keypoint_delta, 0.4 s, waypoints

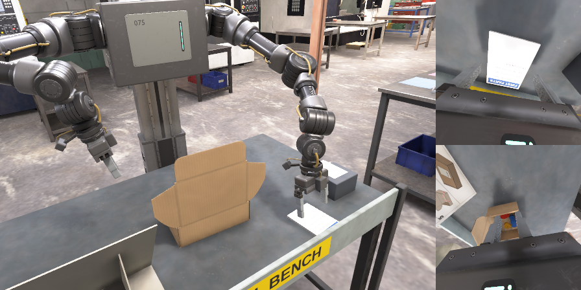R -320 428 715, 23 97 12, -45 0 89, 30. L 277 625 757, 8 98 -16, 80 3 59, 110. Base. Camera 680, -2 45 89, 100 5 0

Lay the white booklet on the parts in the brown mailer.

R501500501 L507536502493504492493493494 B500500500
